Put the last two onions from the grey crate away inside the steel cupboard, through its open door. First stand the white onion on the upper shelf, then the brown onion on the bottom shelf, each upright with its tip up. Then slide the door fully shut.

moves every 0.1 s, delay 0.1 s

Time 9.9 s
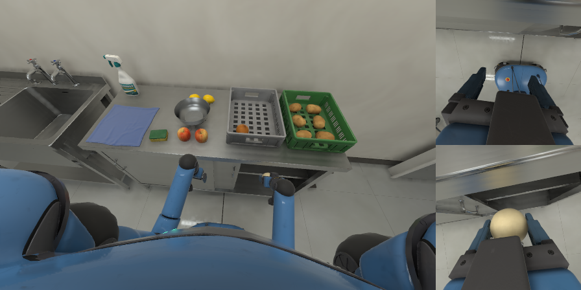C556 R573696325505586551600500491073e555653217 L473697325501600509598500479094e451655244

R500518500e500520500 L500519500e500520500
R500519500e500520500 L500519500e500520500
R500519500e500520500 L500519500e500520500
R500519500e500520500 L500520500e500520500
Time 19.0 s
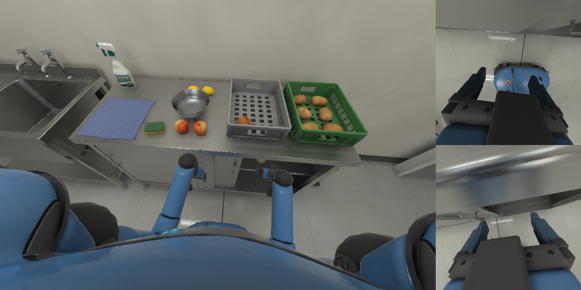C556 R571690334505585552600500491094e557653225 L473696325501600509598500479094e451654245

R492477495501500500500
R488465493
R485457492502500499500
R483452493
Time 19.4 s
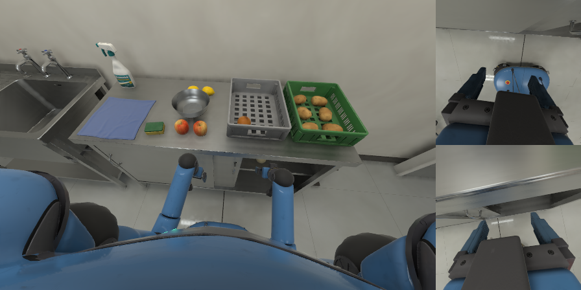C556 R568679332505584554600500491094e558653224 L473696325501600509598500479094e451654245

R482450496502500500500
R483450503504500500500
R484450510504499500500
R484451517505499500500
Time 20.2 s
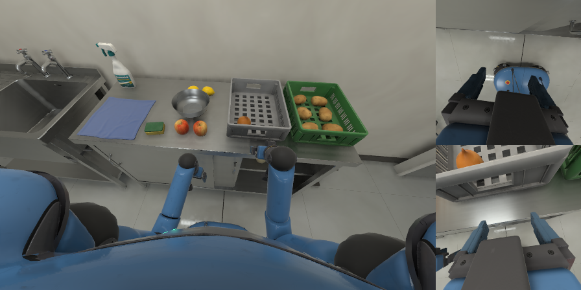C556 R553637342506577564600500491094e556652256 L473696325501600509598500479094e451654245

R486463536505500499500
R485468540
R485474544
R486485547498499500500
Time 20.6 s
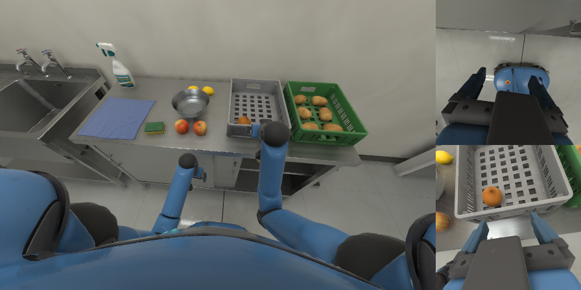C556 R547622359507573568600500491094e551644278 L473696325501600509598500479094e451654245

R487495548495499501500
R488503546493500501500
R490508542493500501500
R492508532494500501500
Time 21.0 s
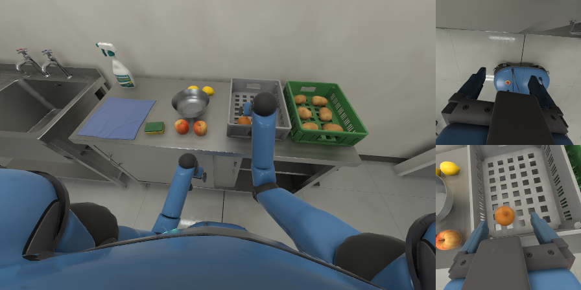C556 R541620379506579562600500491094e548634294 L473696325501600509598500479094e451654245

R495506521496500501500
R497504510
R499502503499500500500
hold
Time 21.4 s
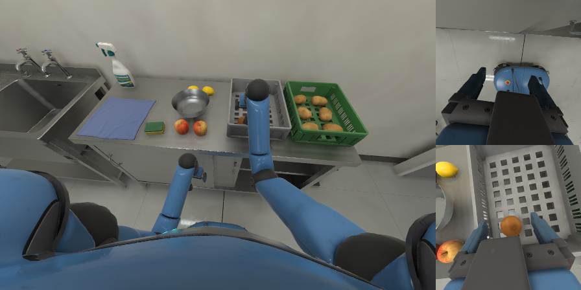C556 R539623387505582557600500491094e547630298 L473696325501600509598500479094e451654245

hold
hold
R500508499497500501500
R500518498494500501500
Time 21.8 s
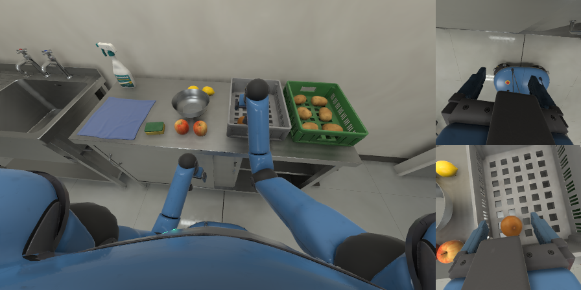C556 R539625387505584554600500491094e547630298 L473696325501600509598500479094e451654245

R500530498491500501500
R500538498488500501500
R500540498489500501500
R500536498493500501500
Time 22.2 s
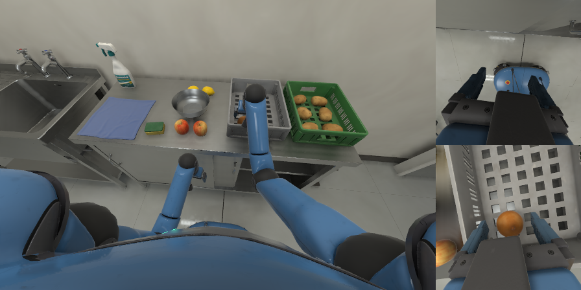C556 R539639386504591542600500491094e548631297 L473696325501600509598500479094e451654245

R500529498495500500500
R500520498497500500500
R500511499
hold
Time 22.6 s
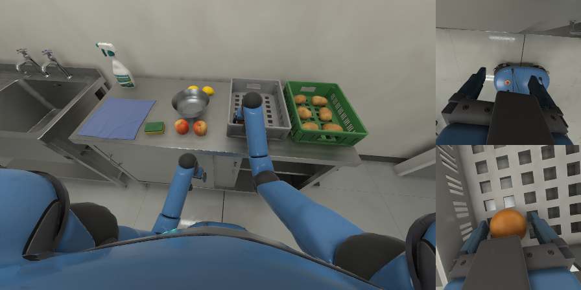C556 R539649386504593537600500491094e549633295 L473696325501600509598500479094e451654245

hold
R500499500500500500460
R500499499500500500460
R500499499500500500460
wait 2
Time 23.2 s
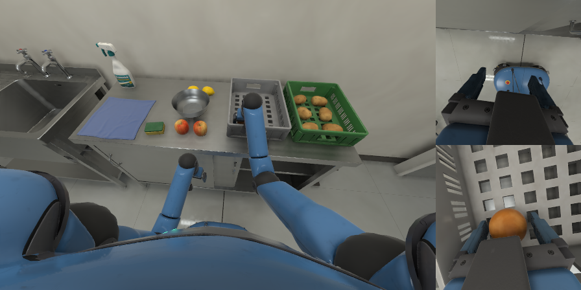C556 R539649386503593537600500491087e549633295 L473696325501600509598500479094e451654245

R500500500500500500460
R500500500500500500490
R500500500500500500490
R500500500500500500490
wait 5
R500489501501500500500
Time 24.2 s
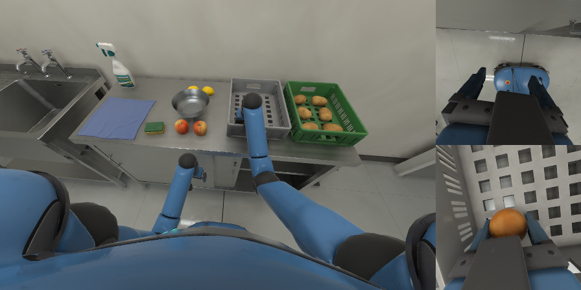C556 R539649385504593537600500491072e549633295 L473696325501600509598500479094e451654245

R500476501503500500500
R500462501507500500500
R500453499510500499500
R501450490513500498500
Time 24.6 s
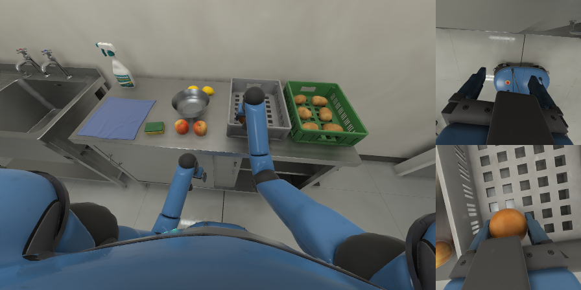C556 R539634386504589546600500491072e548631297 L473696325501600509598500479094e451654245

R502453479515500498500
R503461468516499498500
R504471459516500499500
R505486453513500499500
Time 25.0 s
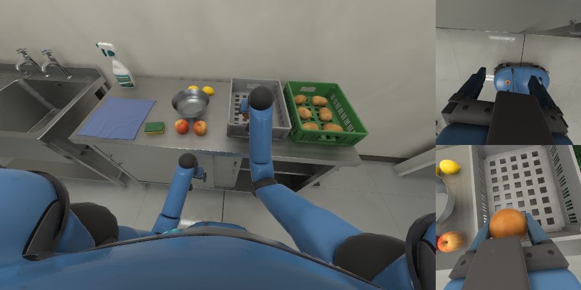C556 R540617373505575566600500492072e547638289 L473696325502600509598500479094e451654245

R505500450508500499500
R506515452503501499500
R506526455499501500500
R507534459497501500500
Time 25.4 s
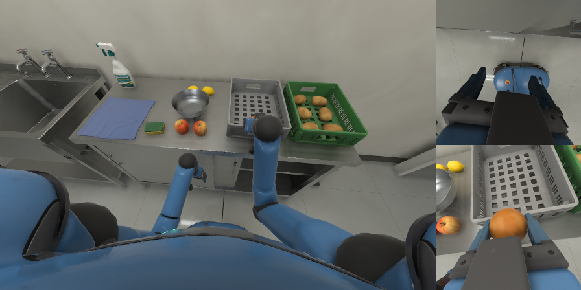C556 R543622352506570571600500491072e550648269 L473696325502600509598500479094e451654245

R507540462495501500500
R507543465494501500500
R508544468494500500500
R509546471494500501500
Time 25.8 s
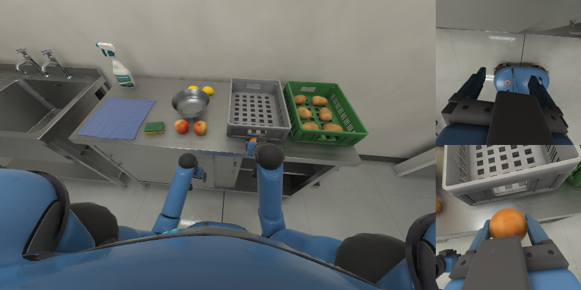C556 R546640337507576565600499490072e557654246 L473696325502600509598500479094e451654245

R510547473494501501500
R512548480494501500500
R513550487495500501500
R515551496495500501500
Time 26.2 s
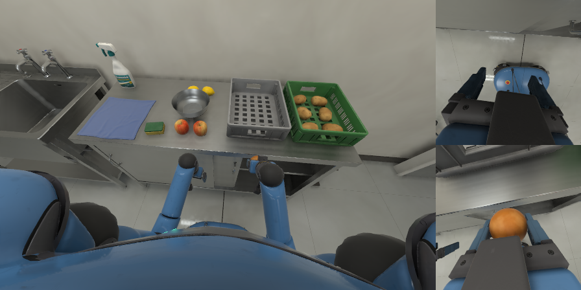C556 R552665328506582557599500489072e561653226 L473696325502600509598500479094e451654245

R515551502495500500500
R516549508495499500500
R516548511496499501500
R516546513496500501500
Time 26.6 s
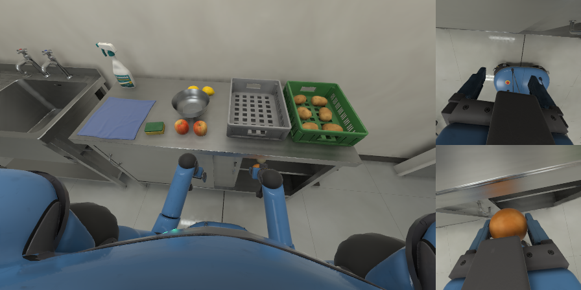C556 R558684331505585552600500490072e560653223 L473696325501600509598500479094e451654245

R515543514496500500500
R512534511497500500500
R508523508498500500500
R504511504
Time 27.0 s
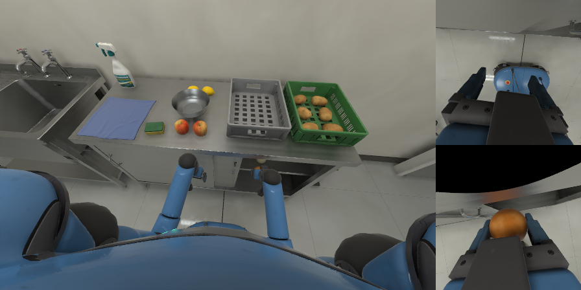C556 R564700335505588548600500490072e559654227 L473696325501600509598500479094e451654245

hold
hold
hold
hold
R500499501
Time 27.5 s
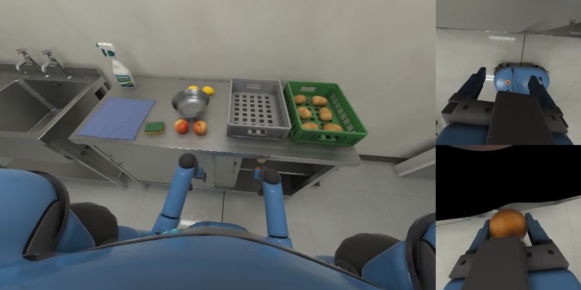C556 R564701336505588548600500490072e559654228 L473696325501600509598500479094e451654245

R500500501 L500500500
R500502500 L500503500
R500505499e500507499 L500506500e500507500
R500509499e500512499 L500510499e500512500
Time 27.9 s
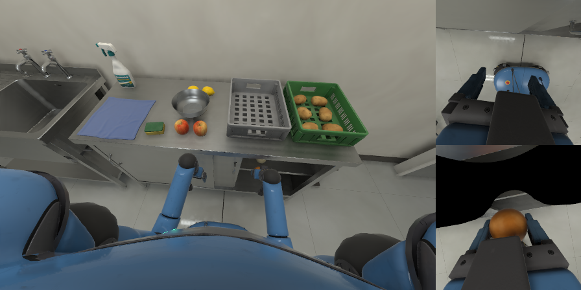C556 R564701336505588548600500490072e559654228 L473696325501600509598500479094e451655245

R500512500e500515500 L500512499e500515500
R500515501e500516500 L500515500e500516500
R500518500e500519500 L500519500e500519500
R500521500e500520499 L500522500e500521500
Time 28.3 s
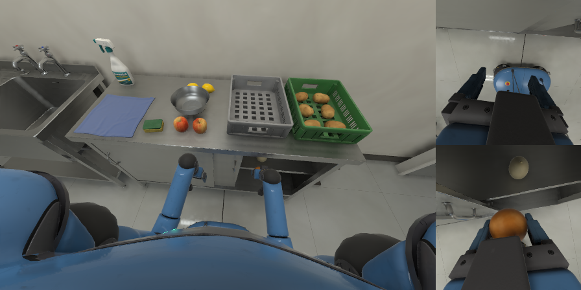C556 R564701336505588548600500490072e559655228 L473696325501600509598500479094e451655245

R500524500e500521499 L500524500e500521499
R500525500e500521499 L500525500e500521499
R500522500e500521499 L500522500e500521499
R500520499e500520499 L500520500e500520500
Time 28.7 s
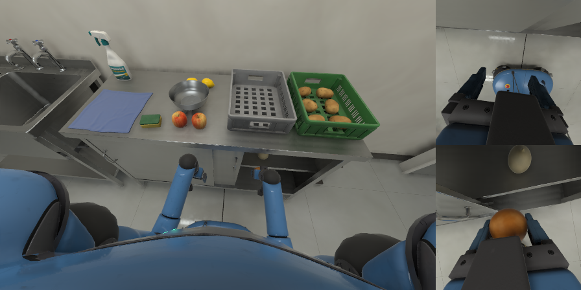C556 R564703336505588548600500490072e559655228 L473697325501600508598500479094e451655245

R500519499e500520499 L500520500e500520500
R500519500e500520500 L500520500e500520500
R500518500e500520500 L500519500e500520500
R500519500e500520500 L500519500e500520500
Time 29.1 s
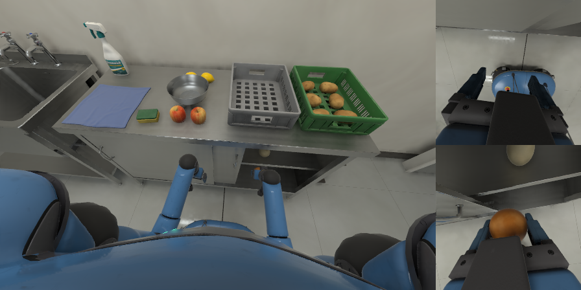C556 R564703336505588548600500490072e559655228 L473697325501600509598500479094e451655245

R500519500e500520499 L500519500e500520500
R500520500e500520499 L500520500e500520500
R499519500e500520499 L500520500e500520500
R499518500e500520499 L499519500e500520500
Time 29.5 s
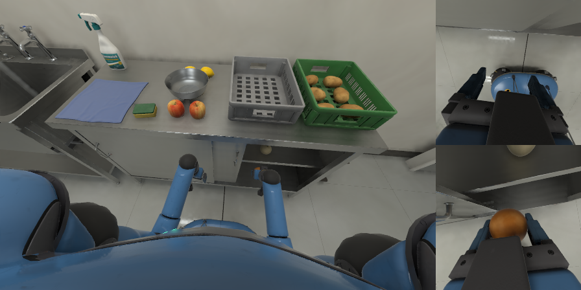C556 R564703336505588548600500490072e559655228 L473698325501600509598500479094e451655245

R500518499e500520499 L499518500e500520500
R500520500e500520499 L500520499e500520500
R500520500e500520500 L501521500e500520500
R500519500e500520500 L500520500e500520500
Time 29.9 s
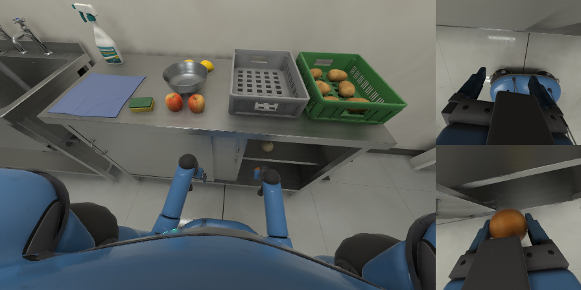C556 R564703336505588548600500490072e559655228 L473698325501600509598500479094e451655244

R500518500e500520499 L500519500e500520500
R500518500e500520499 L500519500e500520500
R500518500e500520499 L500519500e500520500
R500520500e500520499 L500520500e500520500
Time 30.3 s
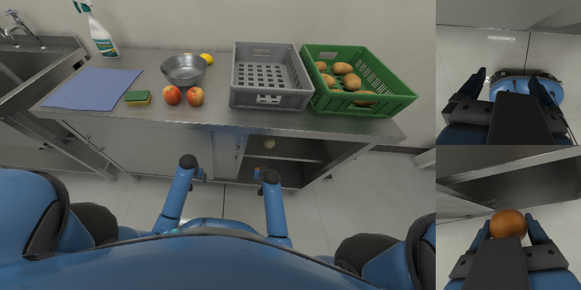C556 R564702336505588548600500490072e559655228 L473697325501600509598500479094e451655245

R500520500e500520499 L500520500e500520500
R500519499e500520499 L500519499e500520500
R500519499e500520499 L500520500e500520500
R500519500e500520500 L500520500e500520500
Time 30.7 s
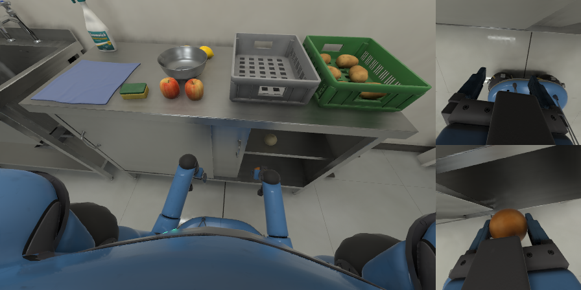C556 R564703336505588548600500490072e559654228 L473698325501600509598500479094e451654244

R500520500e500520500 L500520500e500520500
R500519500e500520500 L500518500e500520500
R500518500e500520500 L500519500e500520500
R500518500e500520500 L500519500e500520500
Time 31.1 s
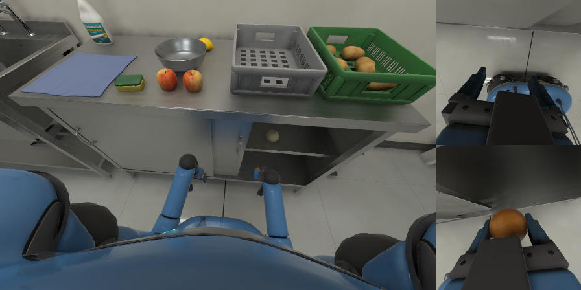C556 R564703336505588548600500490072e559655228 L473697325501600509598500479094e451655245

R500520500e500520499 L500520500e500520500
R500519500e500520499 L500519500e500520500
R500519500e500520499 L500519500e500520500
R500520500e500520499 L500520500e500520500
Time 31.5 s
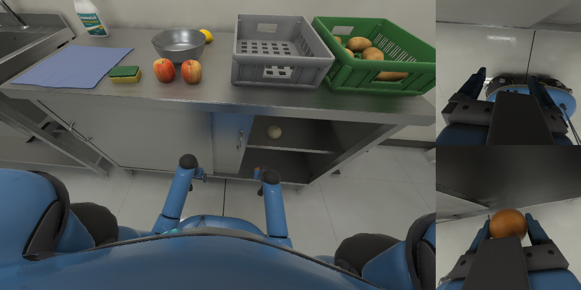C556 R564702336505588548600500490072e559655228 L473697325501600509598500479094e451655245

R500520500e500520499 L500520500e500520500
R500519500e500520499 L500520500e500520500
R500518500e500520499 L500519500e500520500
R500516500e500520500 L500518500e500520500
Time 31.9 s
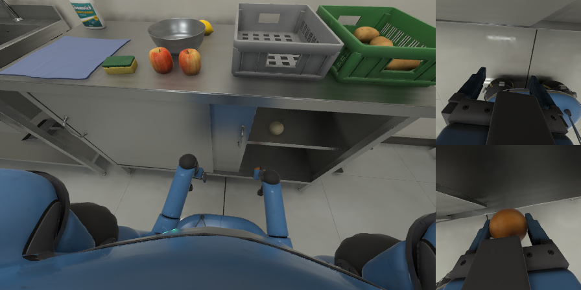C556 R564703336505588548600500490072e559655228 L473697325501600509598500479094e451655245

R500514500e500520500 L500515500e500520501
R500512500e500518500 L500512500e500518501
R500509500e500512500 L500509499e500512500
R500505500e500506499 L500505499e500506500
